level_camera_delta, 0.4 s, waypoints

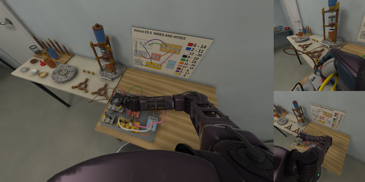R -158 569 282, -70 69 -15, -21 -1 98, 1, tips 14 29 104, 13 48 105, 6 37 53, -9 36 47, -18 35 43. Base. Head -5 57. Camera 648, 0 84 54, 100 0 0

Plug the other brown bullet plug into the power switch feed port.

R500508500500500500499t501515495i502485494r500500500l500500500 B500500500 E499500
